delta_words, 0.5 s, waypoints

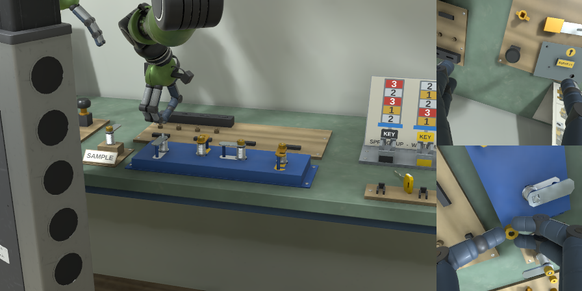R -134 480 1424, -3 100 -6, -53 -7 -85, 7, tips 0 -12 129, 12 11 130, -12 12 131. L -368 337 1613, 15 99 -2, -98 15 10, 126, tips 0 75 145, 12 -74 147, -12 -74 147. Base. Camera 552, -1 35 94, 100 1 0

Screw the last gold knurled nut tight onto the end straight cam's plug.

R right 6 down 3 near 46 ccw 15 tipleft 1 close 7t500503499i500499499m500497499 L right 0 B500500500
